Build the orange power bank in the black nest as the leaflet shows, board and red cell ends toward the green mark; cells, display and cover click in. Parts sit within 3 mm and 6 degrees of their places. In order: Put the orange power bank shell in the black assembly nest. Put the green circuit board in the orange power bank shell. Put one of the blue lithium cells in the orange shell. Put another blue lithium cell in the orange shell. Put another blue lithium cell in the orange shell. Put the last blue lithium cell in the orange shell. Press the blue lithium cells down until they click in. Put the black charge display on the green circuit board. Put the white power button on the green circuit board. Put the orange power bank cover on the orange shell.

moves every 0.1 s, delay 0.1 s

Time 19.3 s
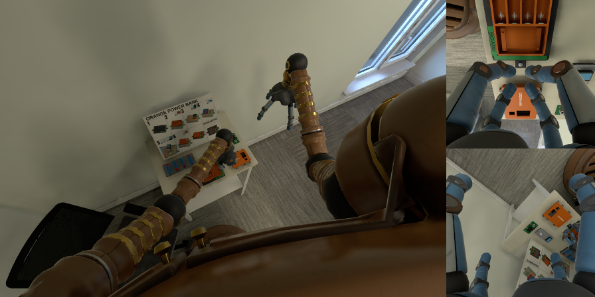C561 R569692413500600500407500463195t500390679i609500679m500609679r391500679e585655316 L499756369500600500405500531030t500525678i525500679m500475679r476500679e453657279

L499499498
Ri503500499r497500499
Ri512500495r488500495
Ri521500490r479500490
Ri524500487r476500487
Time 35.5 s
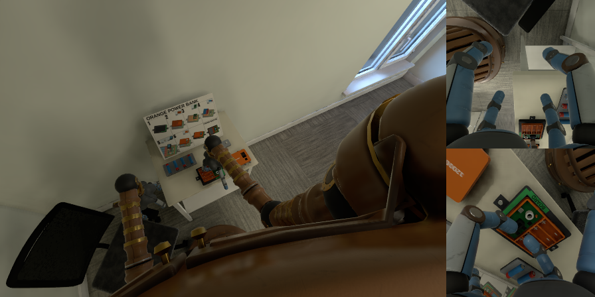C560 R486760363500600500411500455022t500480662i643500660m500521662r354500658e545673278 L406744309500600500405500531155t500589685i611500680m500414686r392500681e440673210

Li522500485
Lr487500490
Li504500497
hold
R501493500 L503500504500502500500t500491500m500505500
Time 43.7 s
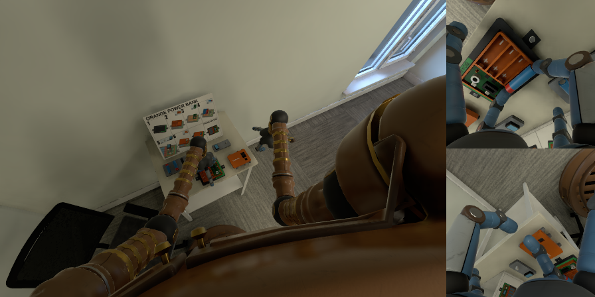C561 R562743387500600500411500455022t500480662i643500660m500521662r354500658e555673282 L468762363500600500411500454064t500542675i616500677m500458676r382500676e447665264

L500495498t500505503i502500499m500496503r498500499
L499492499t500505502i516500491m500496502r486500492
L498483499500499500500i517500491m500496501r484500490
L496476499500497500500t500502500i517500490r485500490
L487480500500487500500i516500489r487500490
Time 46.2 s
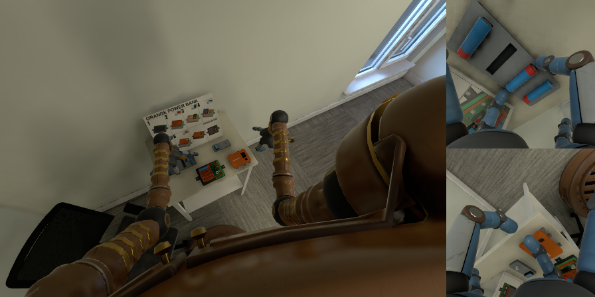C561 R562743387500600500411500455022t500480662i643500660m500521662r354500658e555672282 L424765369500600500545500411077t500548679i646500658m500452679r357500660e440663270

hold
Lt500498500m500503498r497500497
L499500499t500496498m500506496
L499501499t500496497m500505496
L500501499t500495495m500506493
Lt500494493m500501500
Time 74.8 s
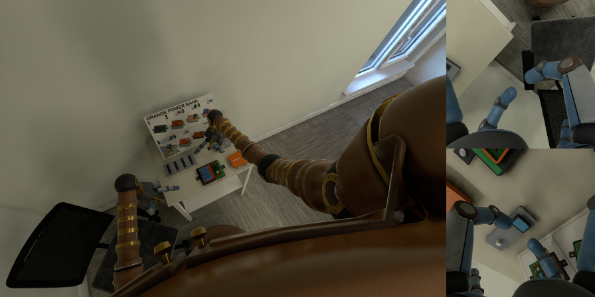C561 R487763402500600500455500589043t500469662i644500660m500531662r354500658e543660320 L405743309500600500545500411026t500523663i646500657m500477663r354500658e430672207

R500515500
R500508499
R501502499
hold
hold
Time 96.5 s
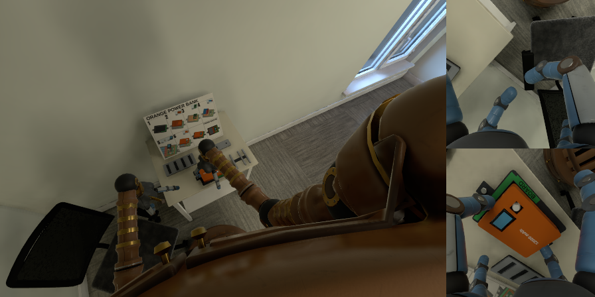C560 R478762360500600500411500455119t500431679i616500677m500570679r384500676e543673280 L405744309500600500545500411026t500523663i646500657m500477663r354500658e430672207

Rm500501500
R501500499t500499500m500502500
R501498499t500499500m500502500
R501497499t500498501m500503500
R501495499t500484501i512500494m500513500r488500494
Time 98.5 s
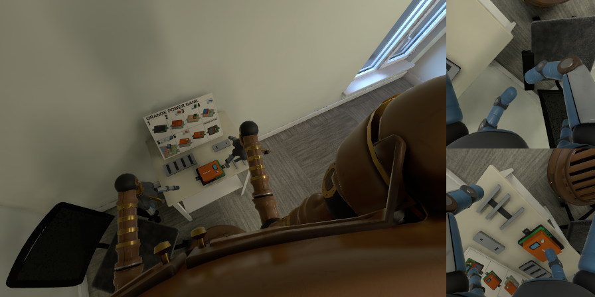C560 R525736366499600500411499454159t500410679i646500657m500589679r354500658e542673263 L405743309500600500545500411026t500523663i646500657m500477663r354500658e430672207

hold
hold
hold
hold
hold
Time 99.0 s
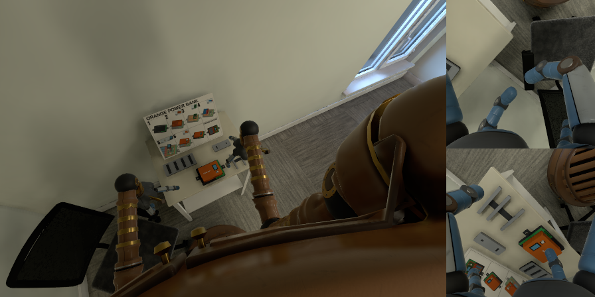C560 R525736366500600500411500454159t500410679i646500657m500589679r354500658e542673263 L405743309500600500545500411026t500523663i646500657m500477663r354500658e430672207

hold
hold
hold
hold
hold
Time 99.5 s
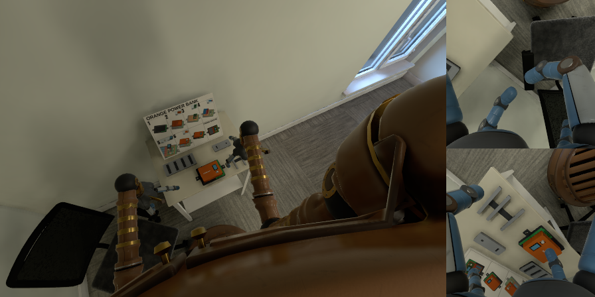C560 R525736366500600500411500454159t500410679i646500657m500589679r354500658e542673263 L405743309500600500545500411026t500523663i646500657m500477663r354500658e430672207

done
